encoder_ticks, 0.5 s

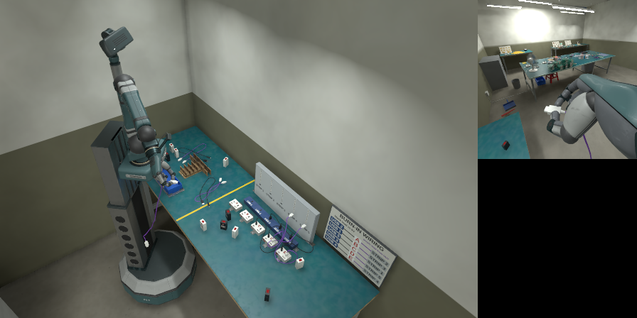R joints 55 -10 117 16 55, 386 -404 642, 68 -11 -73, -10 -99 6, 3, tips 17 33 107, 18 59 110, 6 45 63. Torso joints 819. Base. Camera 776 -1353 1617, -10 76 -65, 99 14 1
2675,1930,3380,2233,2668,3,17,33,107,18,59,110,6,45,63,819,0,0,2048

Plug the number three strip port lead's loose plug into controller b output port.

2674,1930,3379,2233,2668,0,21,59,87,24,32,86,6,45,63,819,2,0,2065
